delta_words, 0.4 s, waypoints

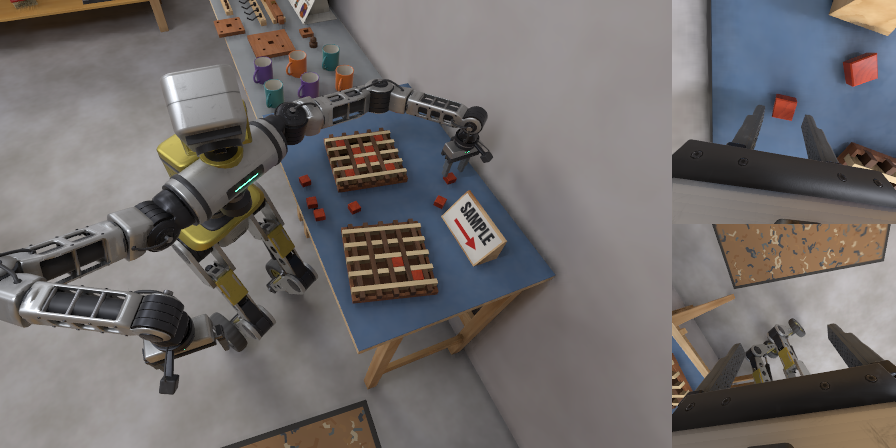R -255 792 216, 0 100 0, -94 0 -35, 110. L 414 932 853, 0 100 0, -92 0 -39, 50. Base. Camera 983, 3 83 56, 100 -3 0

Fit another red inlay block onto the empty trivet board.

R right 1 away 1 tipaway 0 L down 22 cw 1 B500500500
